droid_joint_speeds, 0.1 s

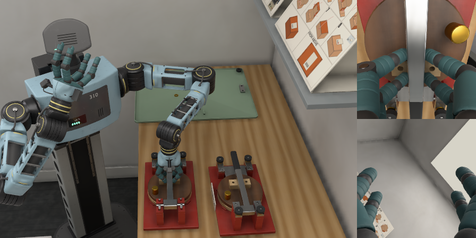R joints 65 28 -25 111 -1 29 120, 350 -67 679, -25 61 75, 29 -70 66, 99, tips 19 -58 131, 19 58 131, -19 58 131, -19 -58 131. L joints 92 55 -97 120 88 -84 123, 406 182 96, 0 -1 -100, -53 -85 1, 15, tips 18 15 130, 19 -16 131, -19 -16 130, -19 16 130. Torso joints 729. Base. Camera 1368 -416 1282, -65 43 -63, 56 83 0

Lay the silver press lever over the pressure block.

[0.00, 0.00, 0.00, -0.01, 0.00, 0.01, 0.00, 0.11, 0.000, 0.000, 0.000, 0.000, 0.000, 0.000, 0.000, 0.000, 0.000, 0.000, 0.000, 0.000, -0.02, -0.05, -0.01, -0.06, -0.02, 0.02, 0.00, 0.99, 0.000, 0.000, 0.000, 0.000, 0.000, 0.000, 0.000, 0.000, 0.000, 0.000, 0.000, 0.000, 0.000, 0.000, 0.000, 0.00]
